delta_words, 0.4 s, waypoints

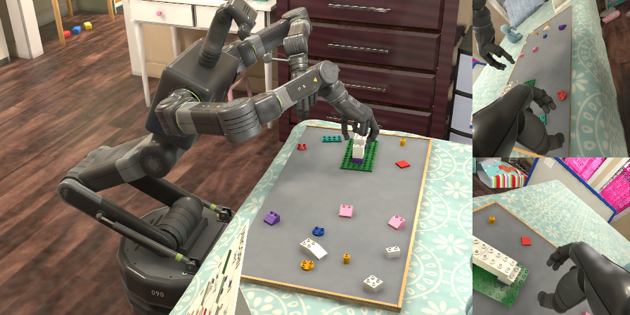R 308 864 1621, 2 100 4, 95 0 -30, 47, tips 15 16 124, 23 78 125, 7 78 126, -10 39 64, -21 39 59. L 162 905 1885, 0 100 0, -17 0 98, 43, tips 15 -17 124, 23 -75 125, 7 -76 125, -10 -40 66, -21 -39 60. Base. Camera 1000, -3 49 87, 100 5 0

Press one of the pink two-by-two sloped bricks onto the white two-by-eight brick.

R left 48 down 31 near 160 tipnear 2 ccw 1 tipleft 1 close 1t500500500i500500500m500500500r500501501l500500501 L right 0 close 1t500500500i500500500m500500500l500500500 B500500500
